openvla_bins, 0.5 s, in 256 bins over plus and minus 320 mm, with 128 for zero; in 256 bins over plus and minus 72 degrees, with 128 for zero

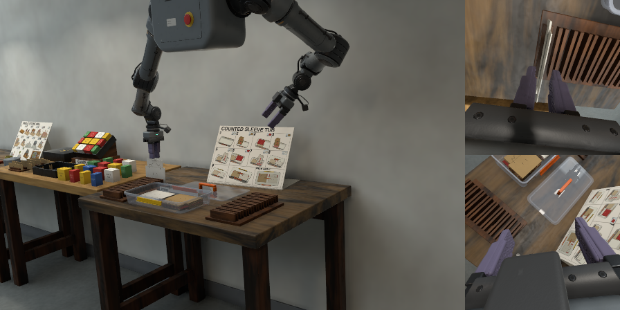R 150 -147 2060, -61 73 29, -17 -48 86, 94. L -384 4 2452, 3 99 14, -63 13 -77, 22. Base. Camera 1398, -6 -98 -19

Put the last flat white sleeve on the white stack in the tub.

128 128 128 128 128 128 255 128 134 129 128 128 129 1 128 128 128
